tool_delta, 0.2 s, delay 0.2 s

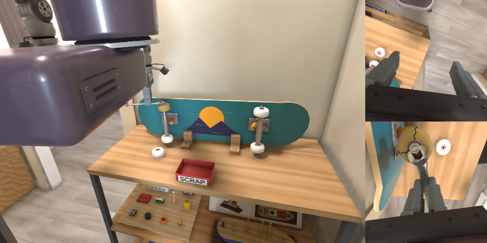R -164 267 818, 0 100 -1, -3 -1 -100, 14. L -399 144 617, 0 100 0, -99 0 13, 94. Base. Camera 495, -3 41 91, 100 6 0

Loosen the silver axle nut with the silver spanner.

R505498500500500500486 L500500500 B500500500
